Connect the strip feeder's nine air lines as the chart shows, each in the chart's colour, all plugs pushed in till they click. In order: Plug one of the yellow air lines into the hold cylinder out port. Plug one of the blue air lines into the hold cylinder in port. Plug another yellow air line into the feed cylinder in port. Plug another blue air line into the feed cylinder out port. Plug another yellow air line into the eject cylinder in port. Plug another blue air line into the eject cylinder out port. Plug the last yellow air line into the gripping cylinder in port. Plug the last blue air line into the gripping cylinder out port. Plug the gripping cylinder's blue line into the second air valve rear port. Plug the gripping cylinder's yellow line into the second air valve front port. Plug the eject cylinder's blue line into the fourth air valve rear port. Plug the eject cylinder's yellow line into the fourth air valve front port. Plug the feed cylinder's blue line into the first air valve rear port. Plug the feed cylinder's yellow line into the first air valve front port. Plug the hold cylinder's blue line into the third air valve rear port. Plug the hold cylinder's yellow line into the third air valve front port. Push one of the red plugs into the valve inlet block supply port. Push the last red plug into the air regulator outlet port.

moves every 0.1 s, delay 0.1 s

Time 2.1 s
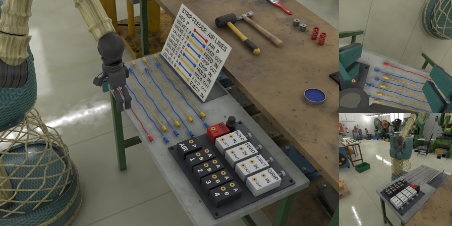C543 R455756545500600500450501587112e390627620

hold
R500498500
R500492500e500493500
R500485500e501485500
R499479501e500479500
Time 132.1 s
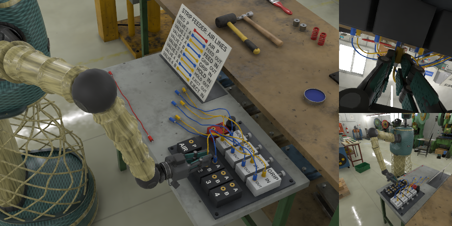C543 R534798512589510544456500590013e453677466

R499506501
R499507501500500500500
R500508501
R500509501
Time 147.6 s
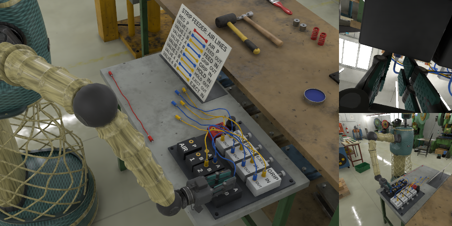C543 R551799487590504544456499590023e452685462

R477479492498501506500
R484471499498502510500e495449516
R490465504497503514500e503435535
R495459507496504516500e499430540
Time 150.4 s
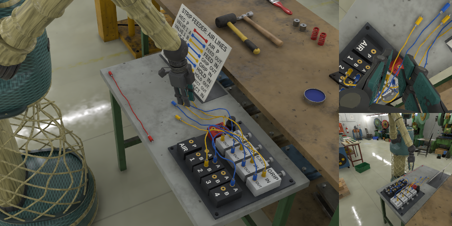C543 R518773566516599501555490583023e449619525

R501542532501509508500e535535520
R501542526502509507500e531535519
R500542519502510506500e527534517
R499539510501509504500e522530513
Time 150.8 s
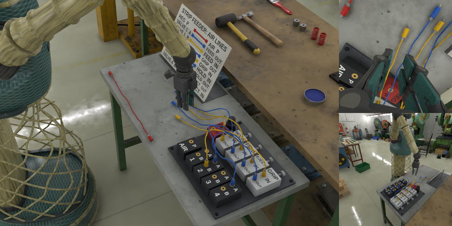C543 R519791579504600500566497575023e464634536

R499534504501508502500e517525509
R499524500501506501500
R499515499501504500500
R500506500
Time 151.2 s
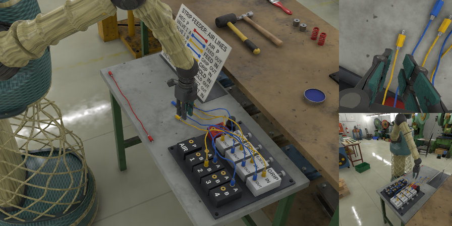C543 R519806582499600501575500566023e472645540

hold
R500500500500500500500
hold
hold
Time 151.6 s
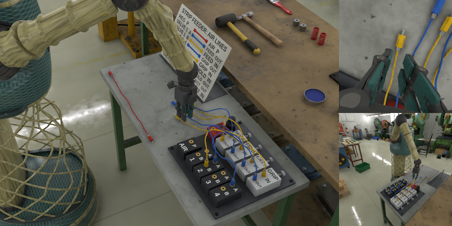C543 R519808582499600502576500565023e473646541

R498503502
R497507504500499500500
R495512506
R495516507500499500500
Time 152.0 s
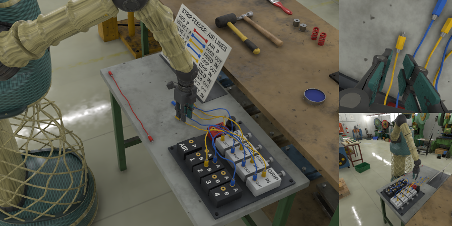C543 R518809582499600502576500565023e473647542

R496516506500499500500
R498514503500499500500
R499510501
R500506500
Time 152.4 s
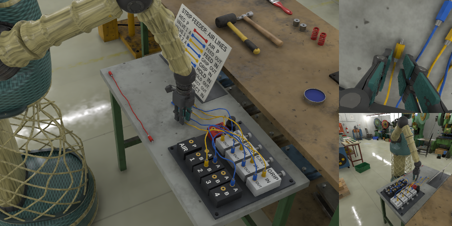C543 R516816585499600502575500566023e476651546

hold
hold
R499500500500500500477
hold
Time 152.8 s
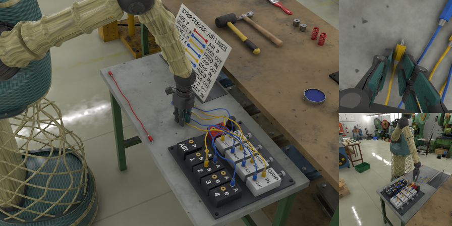C543 R517818585499600502575500566023e476653547

hold
hold
hold
hold
R501496500
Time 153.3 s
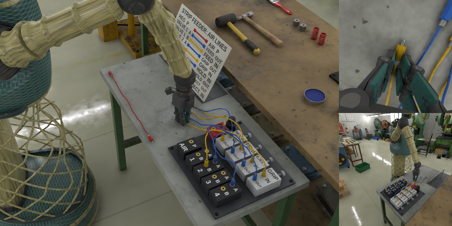C543 R516818584499600502575500566013e476653547

R502491499
R503483496500499499500e494489491
R506475492499497498500e490482489
R510467487498495496500e485475489
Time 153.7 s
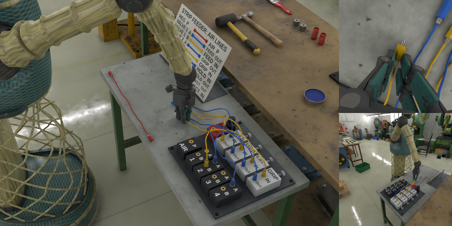C543 R518813583500600502574499567013e475650545

R514461482498493493500e481470489
R517457478497490491500
R518455476497488490500
R519455477497488490500
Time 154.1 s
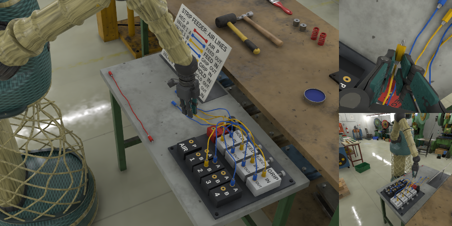C543 R524795575511599499564494576013e467637540

R518455476496488490500e473469489
R518454476496488489500e472470488
R518454475496488489500
R518455476497488489500
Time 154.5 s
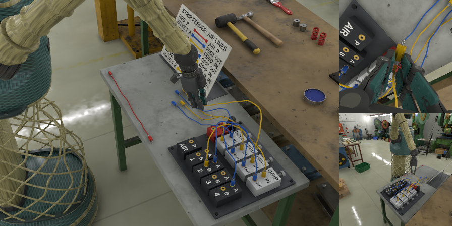C543 R532776564527596498548489587013e455623535

R518457475497488490500
R516462472496487490500
R514469467496488490500e478486480
R511480462496488491500e483491480
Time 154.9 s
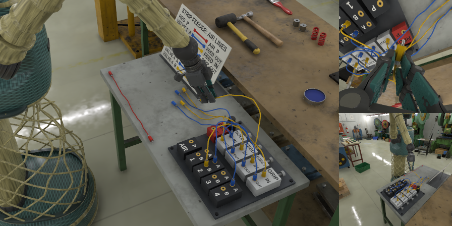C543 R539758552541591500528487595013e444614527

R509490457496488492500e488495483
R508497452496488492500
R507500451496488493500
R506501450495488493500
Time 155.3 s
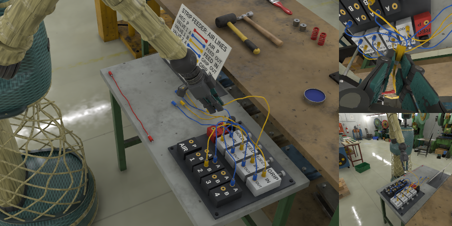C543 R543755533552585503509491599013e438612518

R506502449495488493500
R506502450495488493500e511501524
R505502449496489493500
R504504450496489492500
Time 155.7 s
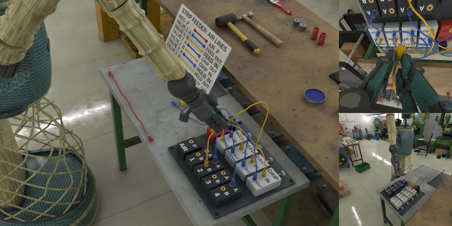C543 R545756511559580508490497599013e439612519

R503508453497489492500
R499517459499489491500
R494527467502489489500
R489536474505490488500
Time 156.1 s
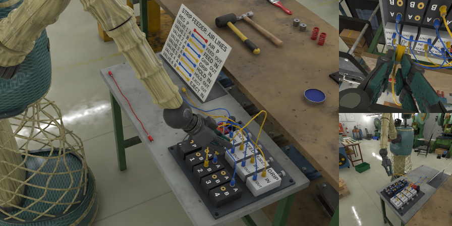C543 R545761492567572517473502596013e443618511

R487543479507491488500
R488544484508492487500
R492542488508493486500
R499536495508494485500
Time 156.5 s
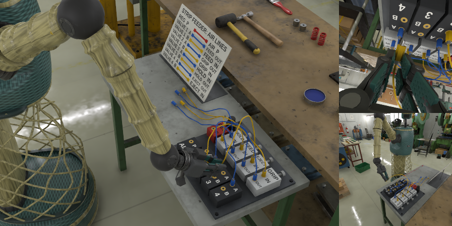C543 R540779483576556532461500592013e447635489

R505531501508496484500
R510524505507498485500
R512517507506499487500
R509511507505499490500e501533481
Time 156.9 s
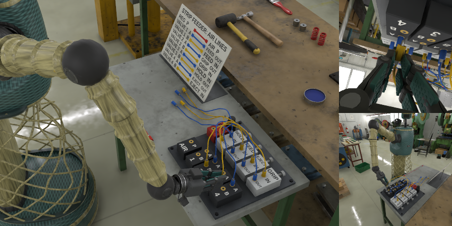C543 R543792483585534541456500590013e449658471

R505506505503500494500e499522487
R503502504501500497500
hold
hold
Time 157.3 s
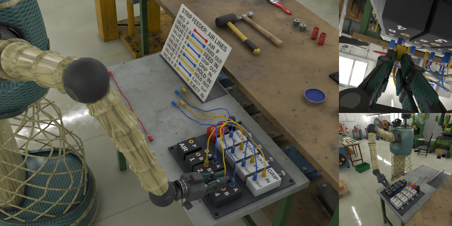C543 R546794484587525542456500590013e449668466

hold
hold
hold
R503501503504500494500
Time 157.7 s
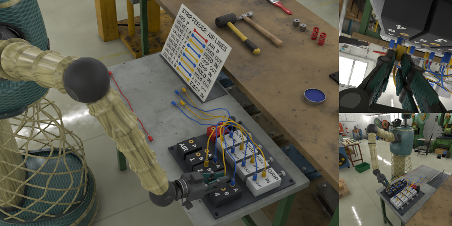C543 R546794484587526542456500590013e449668466

R506502505507500487500
R504506502507500486500
R501507500506500488500
R499505501
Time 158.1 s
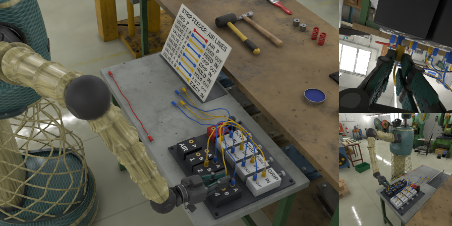C543 R547796485589508544456500590013e449678461

R498504502501500498500
R499503502
R499505502
R499506501
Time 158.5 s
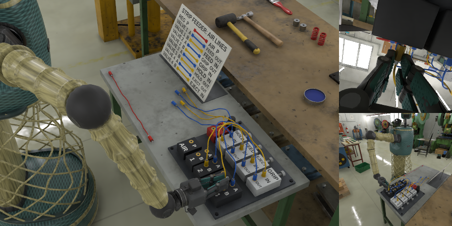C543 R547798485590503544456500590013e450683460

R499508501
R499509500501499501500
R500509500
R500508501
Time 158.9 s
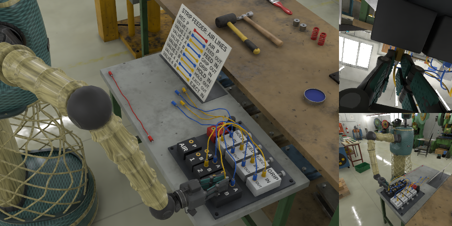C543 R547799485590502544456500590013e450686459

hold
hold
R500502501
R500500501500500502510
R500500501500500501509
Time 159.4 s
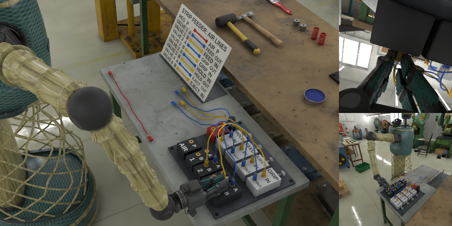C543 R547800485590502544456500590013e450686460

hold
hold
R499500501
hold
hold
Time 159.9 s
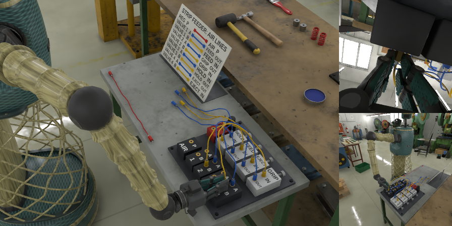C543 R547800485590503544456500590016e450686460

hold
R499498500
R496498499
R493496498499500501500
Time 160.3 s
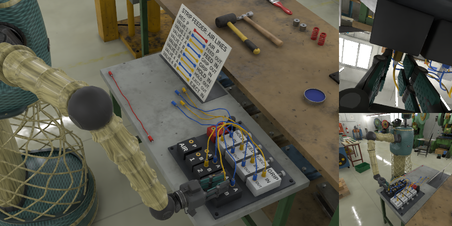C543 R547800485590503544456500590023e450686459

R489491496499501503500
R487484496499501505500
R487475499498502509500e493458509
R491467503497503512500e501439528
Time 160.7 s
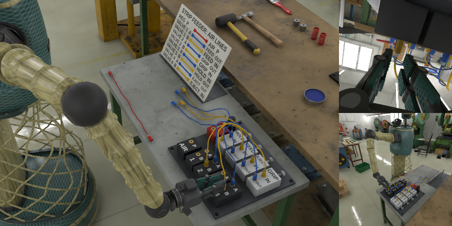C543 R542796483590507543457499590023e447679458

R495460507497504515500e502431539
R497458508497504518500e495430541
R498456508496504519500e490433542
R499456508496505518500
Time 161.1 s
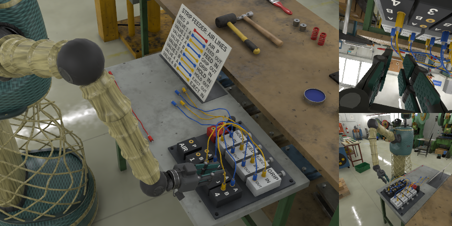C543 R540781484588529538462493592023e446651472

R500458508496505518500
R500462508496505519500
R498466512497506519500
R496469520498507517500
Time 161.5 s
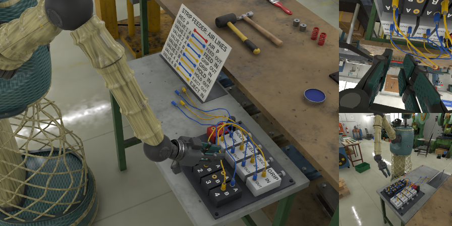C543 R539764488579553531471488595023e440626491

R492478530500509516500
R488487538501511515500
R486494544502513514500
R485498548502513514500
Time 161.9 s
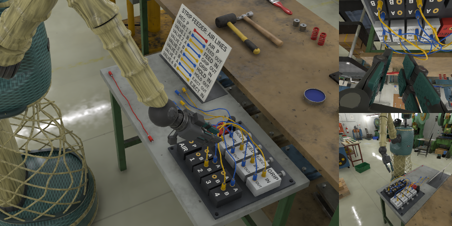C543 R536754500567571521487483598023e434612509

R483499549503513513500
R483500548503513513500e482493486
R484500545503513512500e479504449
R486498540503512511500e484510443
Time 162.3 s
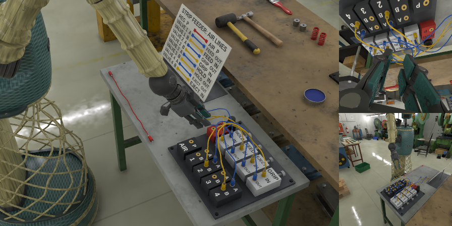C543 R529754521555582512511478597023e430606518

R485500542503511511500e494511462
R482502548503512513500e503509484
R484505550503512512500e512506504
R486509549503511511500
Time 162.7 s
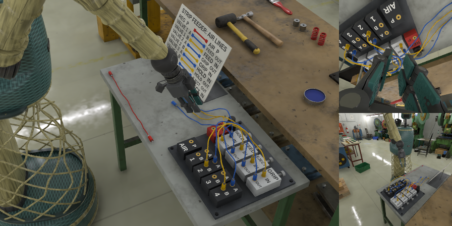C543 R522754539542590506532479592023e427609506

R490517545502510511500
R494525543502509510500
R496529544501507508500e533515533
R497530546501507507500
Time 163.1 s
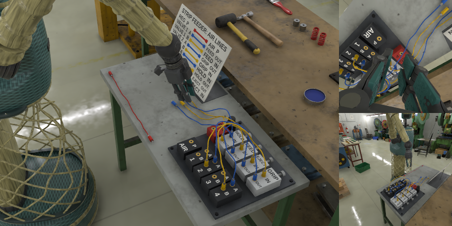C543 R518760559528596503550483585023e437611517

R497530545501507507500
R497531544501507508500
R496531544501506508500e530525529
R496531543501507507500e528526528
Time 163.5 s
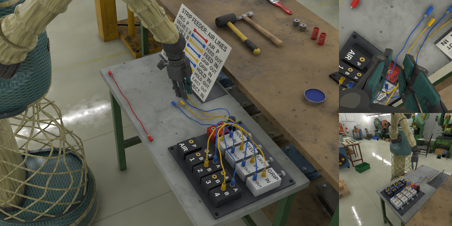C543 R516774578517599501560489579023e451619534

R496531542501507507500e527528529
R496531541501507507500e526529528
R497533535501508506500e524530525
R497536525501509505500e522530522
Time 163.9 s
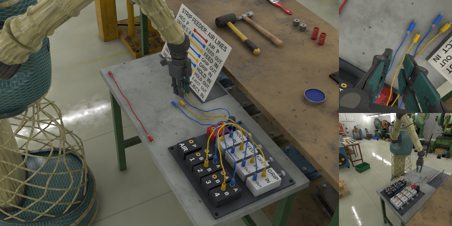C543 R515787596506600501569495572023e463631547

R497536515501509504500e518528517
R498533506501509503500e515524513
R499526501501507501500e511518508
R499517500501504500500e507511505
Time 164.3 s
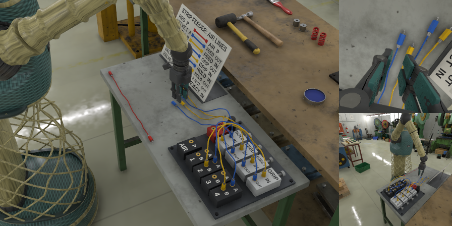C543 R514803604499600501579500562023e471643555

R499509500501502500500
R499502500500501500500
hold
R500499500
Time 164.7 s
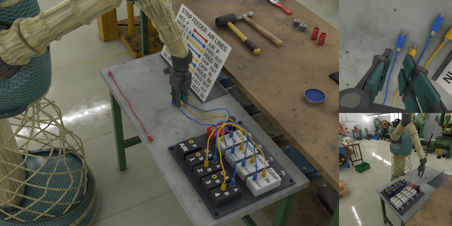C543 R514808604499600502581500558023e473647557

hold
R499503501
R497506503
R495511505
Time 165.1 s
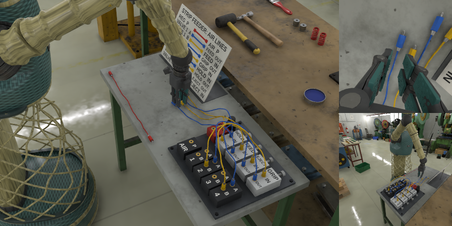C543 R514808604499600502581500558023e473647557

R494516507
R495517506
R498515503
R501511501
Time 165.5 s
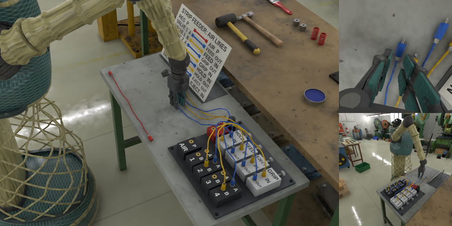C543 R512814606499600502581500558023e475650562

R501507501
hold
hold
R500500500500500500477
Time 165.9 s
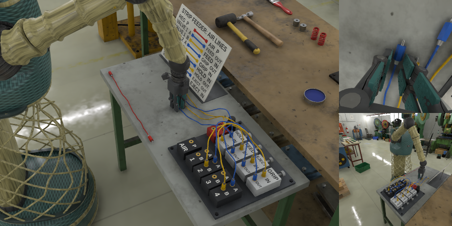C543 R512818607499600502581500558023e476653564

R500500500
hold
hold
hold
